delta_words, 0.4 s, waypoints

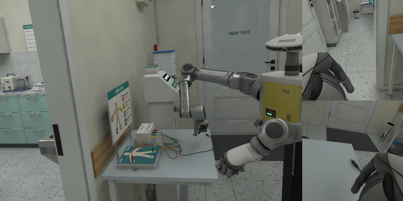R 250 579 1418, -22 96 18, 66 1 75, 10, tips 17 32 123, 18 70 124, 7 46 80, -11 43 72. L 245 467 767, -7 90 42, 99 0 15, 10, tips 17 -32 123, 18 -70 124, 7 -47 80, -11 -43 71. Base. Camera 652, -2 23 97, 100 8 0

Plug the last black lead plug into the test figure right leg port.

R right 85 down 11 away 69 tipaway 12 cw 26 tipleft 8 open 1t500499500i500500500m500500500r500500500 L right 0 tipaway 0 close 1t500500500i500501500m500500500r500499499 B500500500
